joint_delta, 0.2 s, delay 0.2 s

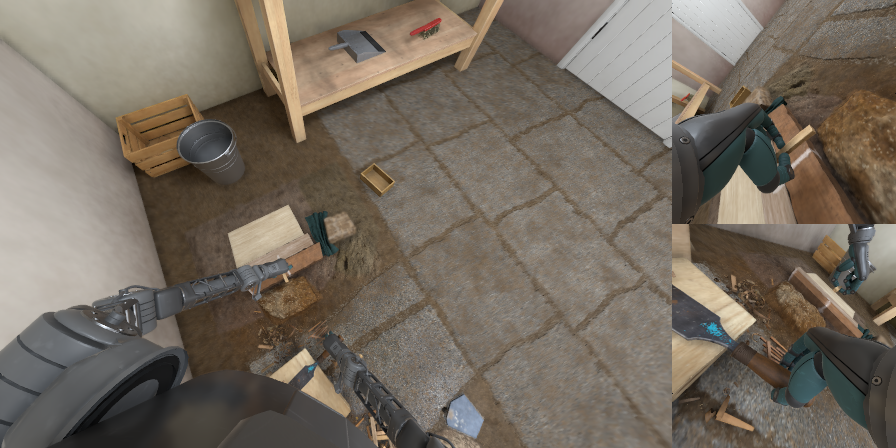R joints -5 14 -74 53 -31 -5 33, 81 -21 70, -3 -6 -100, 33 94 -7, 24, tips 15 24 125, 22 63 126, 4 63 125, -13 64 121. L joints -12 39 -44 67 33 4 -16, 267 316 127, 11 12 -99, -77 63 -1, 2, tips 18 -34 106, 18 -57 108, 7 -45 63, -10 -43 55. Torso joints 17. Base. Camera 211 24 1155, 33 15 -93, 42 -91 0

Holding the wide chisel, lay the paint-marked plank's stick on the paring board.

R500501500502500499500485t501514497i499493498m500497499r500498500 L407509509617432472429498t500495498i501507496m500500500r500501501
